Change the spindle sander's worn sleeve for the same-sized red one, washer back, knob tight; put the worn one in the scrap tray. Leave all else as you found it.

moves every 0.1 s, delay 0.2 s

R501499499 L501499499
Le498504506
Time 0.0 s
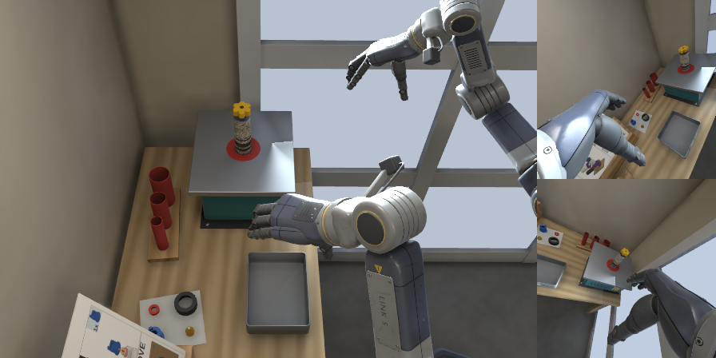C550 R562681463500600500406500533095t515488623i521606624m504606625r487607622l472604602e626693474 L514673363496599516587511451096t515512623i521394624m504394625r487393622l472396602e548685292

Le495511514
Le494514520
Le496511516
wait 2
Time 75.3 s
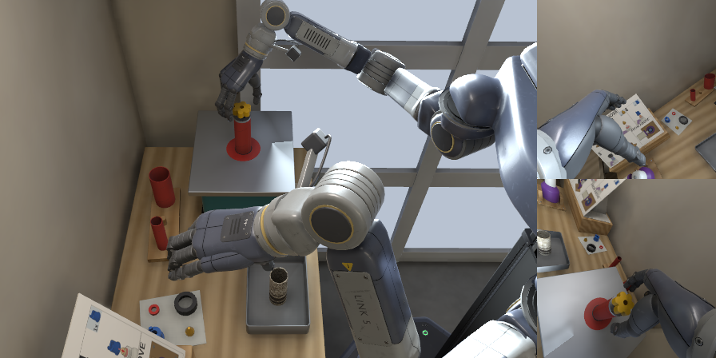C550 R486714483500600500423500436070t516503624i524589625m506589625r490540566l479539560e572698498 L488649338490599513599511490096t515512623i521394624m504394625r487393622l472396602e543665291

R501499499500494500500t500504500i500494500m500495500
R501499500500487501500
R501499499500485501500t500504500i500495500m500495500
R501500499500487500500t500504500i500495500m500495500
R501499499501492500500t500504500i500495500m500495500
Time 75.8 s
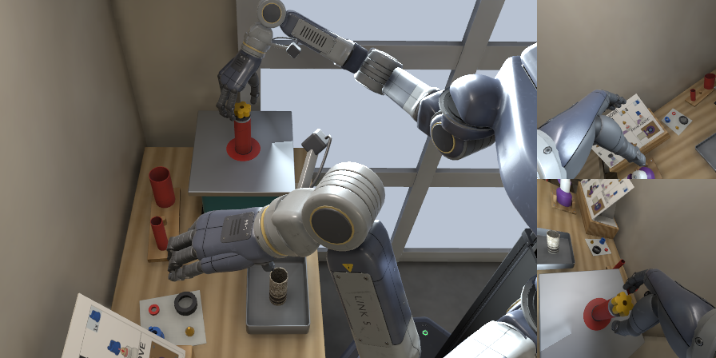C550 R486714483500600500430500429063t515507625i524585625m506586625r490540566l479539560e570697498 L488648337490599513599511490096t515512623i521394624m504394625r487393622l472396602e543665291

Rt500504500i500495500m500495500
R502499499500500500500t500504500i500495500m500495500
Rt500504500i500495500m500495500
R501499499t500504500i500495500m500495500
Rt500504500i500495500m500495500
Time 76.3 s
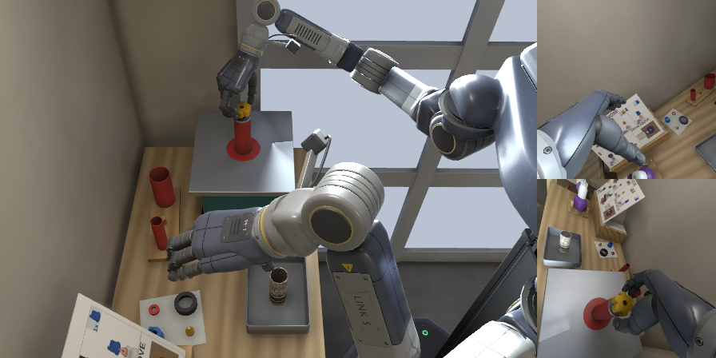C550 R486714483500600500440500420049t515513625i524577625m506577625r490540566l479539560e568695497 L488649337490599513599511490096t515512623i521394624m504394625r487393622l472396602e543665291

Rt500505500i500501500m500495500
Rt500505500i500501500m501500500
Rt500505500m500501500
R502499500500502500500t500505500
R502499499500512500500t500508499i500496500m500495499r500500499e508503503
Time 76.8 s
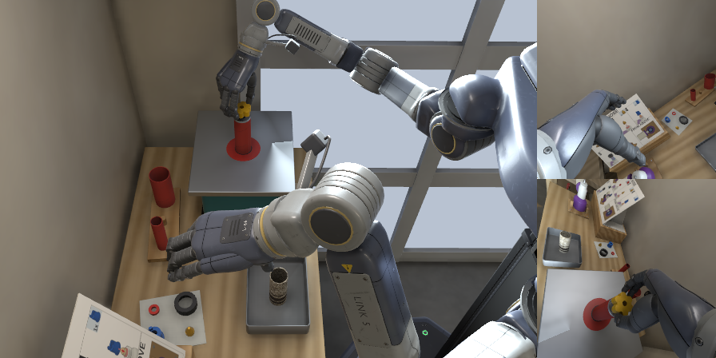C550 R486714482500600500439500420040t515519625i524575625m507573625r490540566l479539560e567695497 L488649337490599513599511490096t515512623i521394624m504394625r487393622l472396602e543665291

R501500499500523500500t501520495i499488498m500487496r500500497l500500498
R501500499500536500500t502523493i499487497m499485495e522508507
R502499499500546500500t503527491i498487496m499484494r500500497l501500497
R502499499500550500500t504529490i498487496m499484494r500500497
R502499499500551500500t504533488i498484496m499481493r500500497l501501498
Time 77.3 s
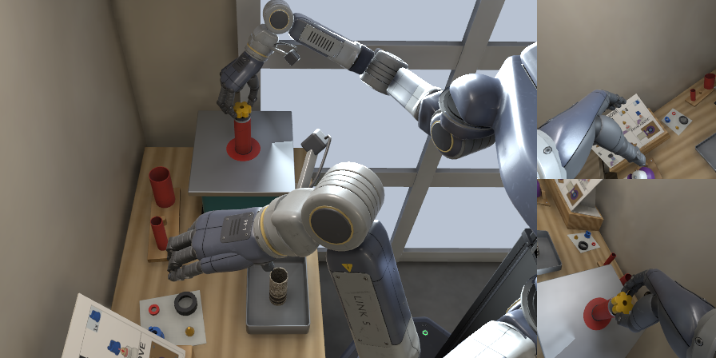C550 R486714483500600500412501453034t515523624i524572625m506573625r490540564l479539558e574698499 L488649337490599513599511490096t515512623i521394624m504394625r487393622l472396602e543665291

R502499499500551500500t505536486i499482496m499480493r500500497l500500498
R501499499500549500500t506540483i499480494m500478491r500500497l500500498e487488499
R501499499500540500500l500500498
R501499499500531500500m499477491r500501497l500501498
R502499499500527500500i497482495l500501498
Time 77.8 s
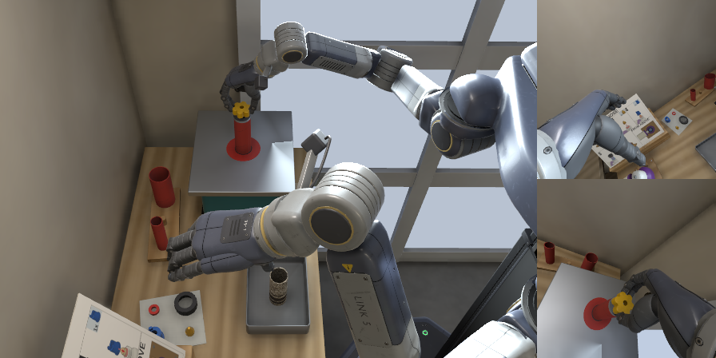C550 R486714483500600500409500542032t512524624i524571625m507573625r490540560l479540554e577697500 L488649337490599513599511490096t515512623i521394624m504394625r487393622l472396602e543665291

R502499500500526500500t512540483l500501498e482492494
R502499500500526500500
R502499499500526500500t514539483i497484495r500501499l500501499
R500499499500526500500e477492489
R500499499500525500500t517538483i496484495e479487490
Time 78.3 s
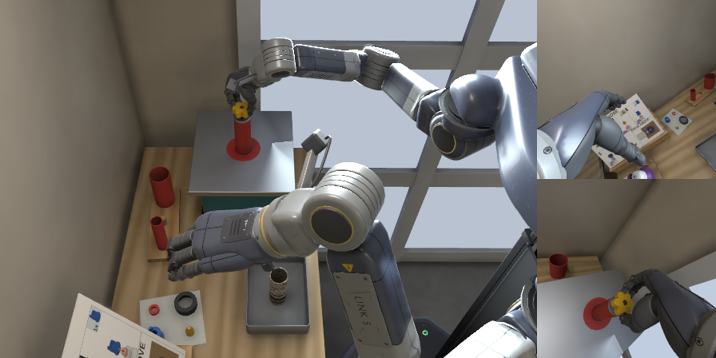C550 R487714483500600500440500580028t508526623i525568625m506570625r490541557l478541551e568693497 L488648337490599513599511490096t515512623i521394624m504394625r487393622l472396602e543665291

R501498499500516500500t519543480i495478493m500475490r499501499
Rt514542481i495478493m500477491
hold
Rt514542481i494477492m500476490r500501500
hold
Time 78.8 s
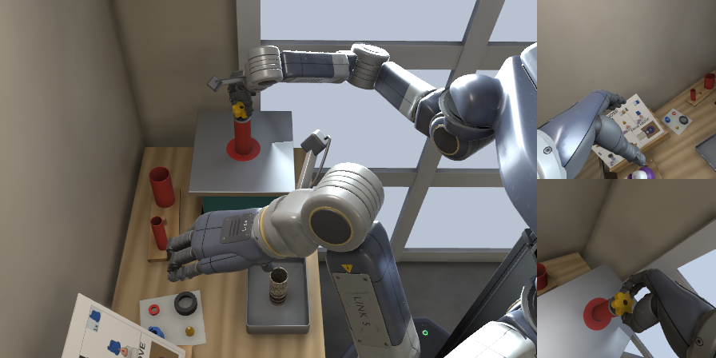C550 R487714482500600501463499593025t504527622i526568625m505568625r490542556l478542551e561690494 L488649337490599513599511490096t515512623i521394624m504394625r487393622l472396602e543665291

hold
R501499499499508500500t516543480e493490497
R501499499499515500500e489483495
R502499499499517499500e487483493
R502499499499517499500t520541481i495477492m500475489e488483493
R503499499499517499500e489483493
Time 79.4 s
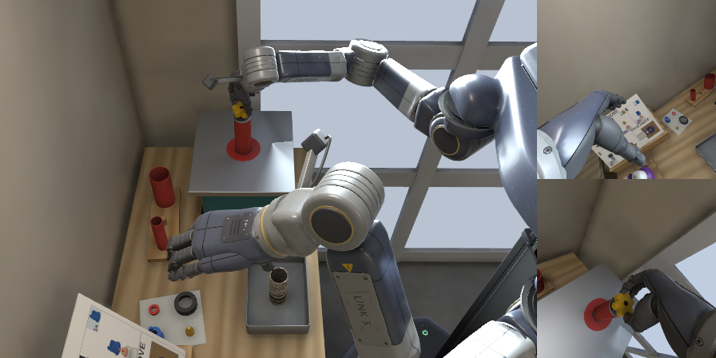C550 R486714483499600500473499596022t501529622i526566625m505568625r490543556l478542551e559686493 L488649337490599513599511490096t515512623i521394624m504394625r487393622l472396602e543665291

R504499499499515499500t525541482m500474489e489488493
R504499499499510499500t527542481m501473488e494493495
hold
Rt529544480
hold
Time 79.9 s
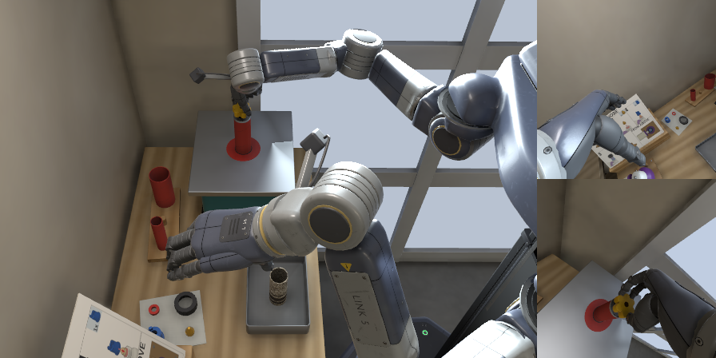C550 R486714483499600500497500600020t496529621i527562624m501568626r490543556l478542551e555679491 L488649338490599513599511490096t515512623i521394624m504394625r487393622l472396602e543665291

Ri492479491
hold
Rt528543479i491477490m508472486
hold
hold
Rt530543479
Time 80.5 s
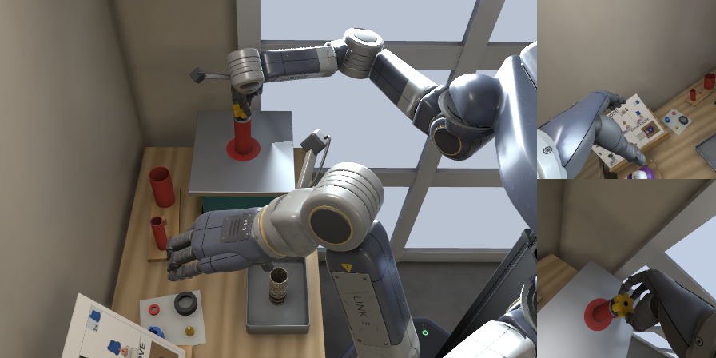C550 R486714483499600500497500600021t498530621i528564625m498568626r490543556l478542551e555679491 L488649337490599513599511490096t515512623i521394624m504394625r487393622l472396602e543665291

Rt521534488i495481493m506476489
R503499499t509512498i498493498m503492497
R503498499t500499500i500501500m499500500e498494498
R503497499t500498500i499503500m497502500e498491498
R503494499t500497500i499504500m498503500e498490498
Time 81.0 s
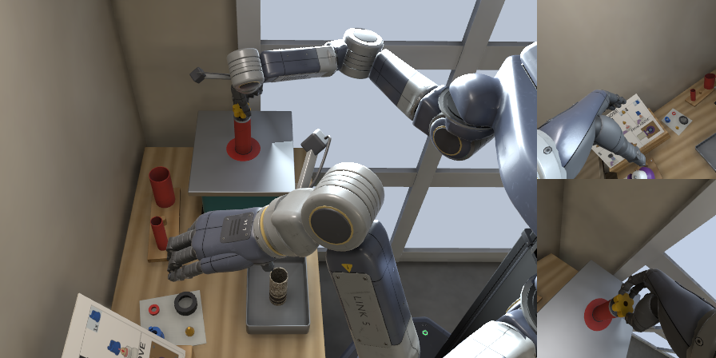C550 R486714483500600500497500600022t498529621i528565625m504569626r490543556l478542551e555678491 L488649337490599513599511490096t515512623i521394624m504394625r487393622l472396602e543665291

R503485499t501496500i499505500m498503500e498483497
R505475499500500501500t511486502i499511500m501511499r500498503l501498502e501476498
R509470497499496505500t514480502i497519499m503517499r500499503l501497503
R513470496498493509500t513481502i497518500m504517499r500498507l500499504
R516477496497491512500t508489501i497510500m505508499r500499505l500499503e529496517
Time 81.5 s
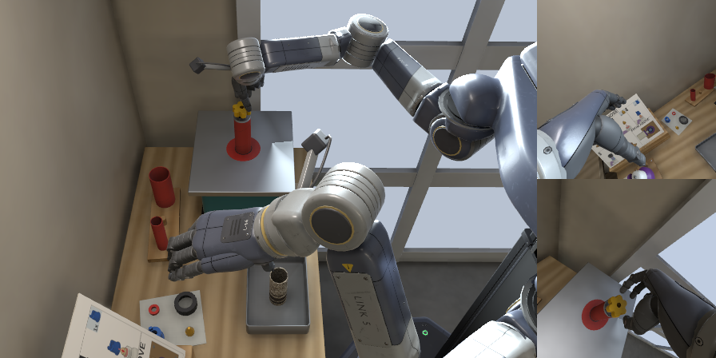C550 R487706482498600500498500600042t502519622i527575626m500579626r490542558l478541552e556670491 L488648337490599513599511490096t515512623i521394624m504394625r487393622l472396602e543665291

R519484496497489513500t505495501m504501500r500500504e537495519
R520488496497488514500r500500502l500500502e542494518
R520490495497489514500t502500500m501499500r500500502l501500502e541502516
R520491495497489514500r500500502e539513514
R519491495496489513500r500500502l501500502e538519512
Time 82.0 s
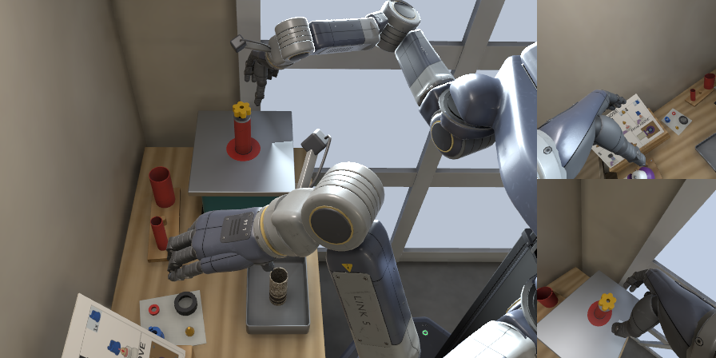C550 R495696480476597492478503598070t514504624i524589625m506589626r490541564l478539557e574666500 L488648337490599513599511490096t515512623i521394624m504394625r487393622l472396602e543665291

R516491496497490512500
R514492497498492510500l500500502
R511494497498494507500l500500501
R508496498499496505500e510518502
R504498499499498503500
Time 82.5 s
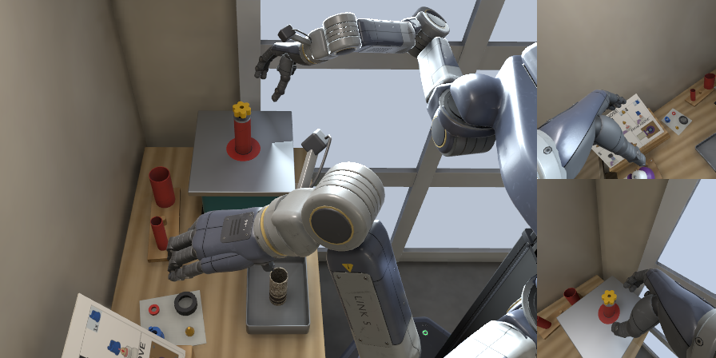C550 R503692478458589482462501592069t515504624i524589625m506589625r490541566l479539559e594675506 L488649337490599513599511490096t515512623i521394624m504394625r487393622l472396602e543665291

R502499499
R501499499500500500500
hold
hold
hold
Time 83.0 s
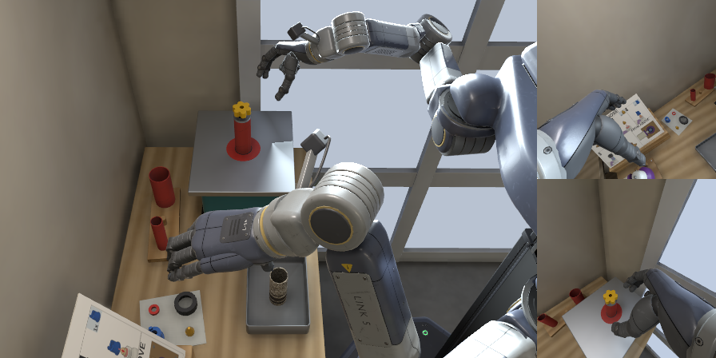C550 R504691478455587479458500591069t515504624i524589625m506589625r490541566l479539560e597680506 L488649337490599513599511490096t515512623i521394624m504394625r487393622l472396602e543665291

hold
hold
hold
hold
hold
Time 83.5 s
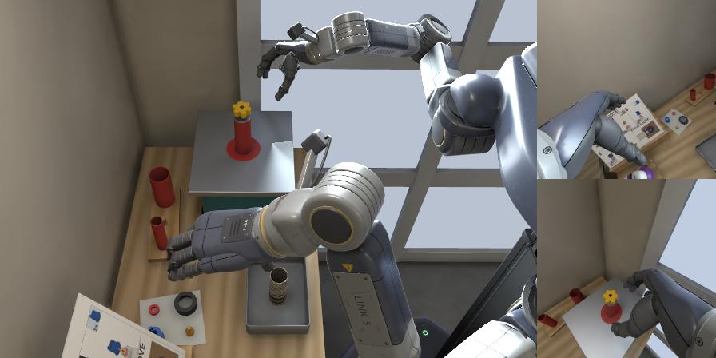C550 R504691478455587479458500591069t515504624i524589625m506589625r490541566l479539560e597680506 L488649337490599513599511490096t515512623i521394624m504394625r487393622l472396602e543665291

done
